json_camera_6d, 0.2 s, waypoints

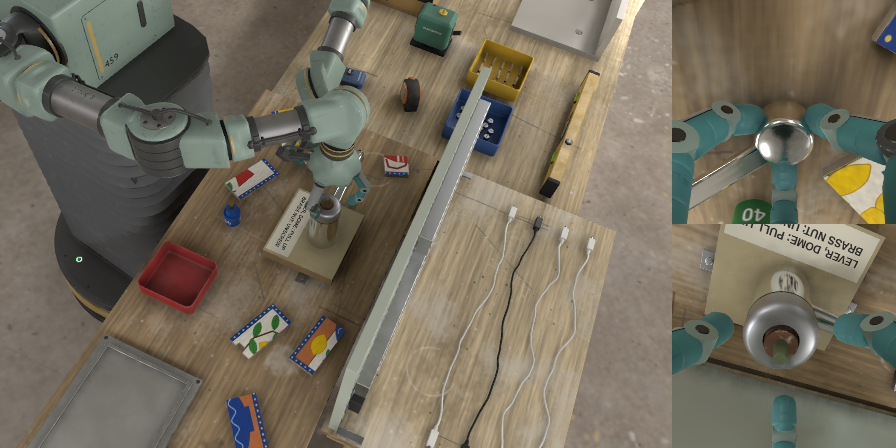R -13 -52 1242, -10 52 85, 56 -68 48, 71, tips 0 -44 147, 37 22 146, -37 22 146. L -57 -144 1470, -9 52 85, -99 8 -15, 31, tips 0 23 146, 19 -11 146, -22 -12 147. Base. Camera 1201, 9 -52 -85
{"right": {"position": [-0.013, -0.052, 1.242], "rotation": [-0.822, -0.523, 0.223, 0.560, -0.677, 0.477], "gripper": 0.071, "thumb": [0.000, -0.044, 0.147], "index": [0.037, 0.022, 0.146], "middle": [-0.037, 0.022, 0.146]}, "left": {"position": [-0.057, -0.144, 1.470], "rotation": [0.145, 0.851, -0.505, -0.985, 0.078, -0.152], "gripper": 0.031, "thumb": [0.000, 0.023, 0.146], "index": [0.019, -0.011, 0.146], "middle": [-0.022, -0.012, 0.147]}, "base": [0.000, 0.000, 0.000]}

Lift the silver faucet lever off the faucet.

{"right": {"position": [-0.016, -0.038, 1.264], "rotation": [-0.823, -0.520, 0.228, 0.561, -0.679, 0.475], "gripper": 0.061, "thumb": [0.000, -0.039, 0.147], "index": [0.034, 0.020, 0.147], "middle": [-0.034, 0.020, 0.147]}, "left": {"position": [-0.057, -0.143, 1.470], "rotation": [0.145, 0.851, -0.505, -0.985, 0.079, -0.151], "gripper": 0.018, "thumb": [0.000, 0.023, 0.146], "index": [0.018, -0.011, 0.146], "middle": [-0.020, -0.011, 0.146]}, "base": [0.000, 0.000, 0.000]}
